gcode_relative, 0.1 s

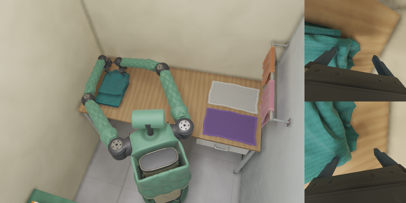R 1032 45 923, 26 -16 -95, 81 -49 31, 109. L 1120 192 925, 26 -16 -95, 81 -49 31, 109. Base. Camera -567 40 2698, 54 -7 -84, -28 -96 -10

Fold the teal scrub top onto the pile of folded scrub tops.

T1 G91 G1 X-2.0 Y1.1 Z6.4
T2 G91 G1 X-2.3 Y1.3 Z5.9
